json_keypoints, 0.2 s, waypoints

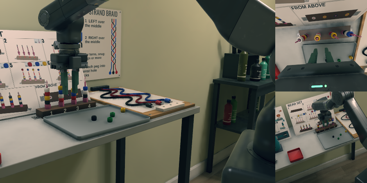R 707 -81 88, 0 0 -100, -27 -96 0, 25. Camera 96 579 272, 47 -86 -20, -88 -48 3
{"arm": {"points": [707.1, -80.6, 208.2, 713.3, -58.9, 88.2, 701.0, -102.3, 88.2]}}

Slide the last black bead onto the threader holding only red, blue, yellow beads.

{"arm": {"points": [621.3, -76.4, 173.8, 627.4, -54.7, 53.8, 615.1, -98.0, 53.8]}}
